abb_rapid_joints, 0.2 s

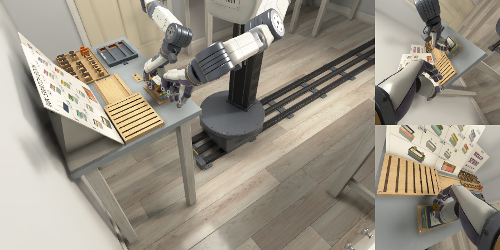R joints 85 -5 -93 64 53 -101 114, 617 54 869, 0 1 -100, 69 -72 -1, 17, tips 15 31 125, 23 64 126, 6 62 125, -10 42 56, -22 42 51. L joints 82 24 -34 26 85 -101 -106, 710 275 977, 27 -17 -95, 23 97 -10, 13, tips 15 -33 125, 24 -60 125, 7 -61 126, -10 -40 66, -21 -39 60. Torso joints 622. Base. Camera 1077 716 1467, -46 -51 -72, -69 72 -6
T_ROB_R: MoveAbsJ [84.7,-5.0,-92.6,64.4,53.0,-101.3,114.1], vmax, fine, tool0;
T_ROB_R: g_MoveTo 17.3;
T_ROB_R: Set_thumb [15.1,30.8,124.5];
T_ROB_R: Set_index [23.4,63.7,125.6];
T_ROB_R: Set_middle [5.7,62.4,125.2];
T_ROB_R: Set_ring [-9.8,42.3,56.2];
T_ROB_R: Set_little [-22.1,41.7,50.9];
T_ROB_L: MoveAbsJ [82.1,23.6,-33.9,26.3,85.2,-100.6,-106.1], vmax, fine, tool0;
T_ROB_L: g_MoveTo 13.2;
T_ROB_L: Set_thumb [14.7,-32.7,124.7];
T_ROB_L: Set_index [24.1,-60.5,125.1];
T_ROB_L: Set_middle [6.5,-61.2,125.6];
T_ROB_L: Set_ring [-9.7,-39.8,66.2];
T_ROB_L: Set_little [-21.2,-38.7,59.9];
Set_torso [621.7];
Set_base [0.0,0.0,0.0];

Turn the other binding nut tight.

T_ROB_R: MoveAbsJ [83.2,-13.8,-89.7,47.1,54.7,-109.9,125.1], vmax, fine, tool0;
T_ROB_R: g_MoveTo 2.4;
T_ROB_R: Set_thumb [17.0,40.5,122.1];
T_ROB_R: Set_index [22.7,59.3,124.5];
T_ROB_R: Set_middle [6.3,57.4,123.2];
T_ROB_R: Set_ring [-9.9,42.4,56.0];
T_ROB_R: Set_little [-21.5,40.9,51.4];
T_ROB_L: MoveAbsJ [82.0,23.7,-33.9,26.5,85.2,-100.6,-106.0], vmax, fine, tool0;
T_ROB_L: g_MoveTo 13.6;
T_ROB_L: Set_thumb [14.7,-32.5,124.7];
T_ROB_L: Set_ring [-9.7,-39.8,66.3];
T_ROB_L: Set_little [-21.0,-38.7,59.9];
Set_base [-0.1,0.0,0.0];
